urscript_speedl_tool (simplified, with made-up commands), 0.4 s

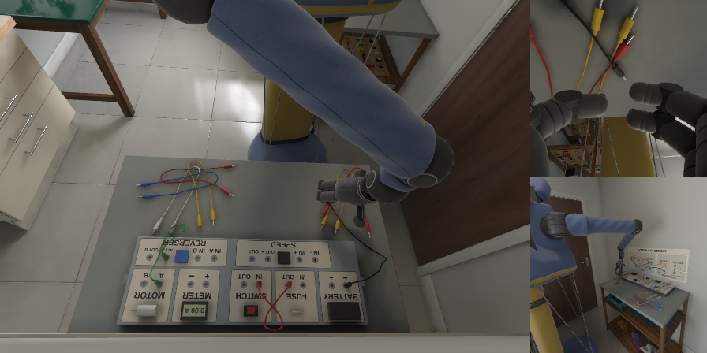R 267 679 351, -2 93 37, -99 -6 9, 19, tips 0 -22 158, 15 19 159, -15 19 159. Base. Camera 793, 7 86 51, 100 -8 0

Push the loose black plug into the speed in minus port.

speedl(in_tool([0.036, -0.004, 0.172, -0.01, -0.09, 0.05]), a=5)
rq_move(222)
set_thumb([0.000, -0.004, 0.004])
set_index([0.000, 0.008, 0.004])
set_middle([0.000, 0.009, 0.004])
set_base([0.000, 0.000, 0.000])
